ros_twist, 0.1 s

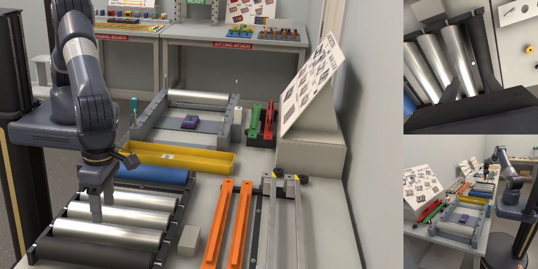R 370 -520 123, 0 0 -100, 0 -100 0, 57. Base. Camera 704 -1260 666, -15 90 -42, 98 17 3

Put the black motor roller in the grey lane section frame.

twist: {linear: {x: -0.010, y: -0.134, z: -0.091}, angular: {x: 0.00, y: 0.00, z: 0.00}}
gripper: {position: 0.057}
cmd_vel: {linear: {x: 0.000, y: 0.000}, angular: {z: 0.00}}
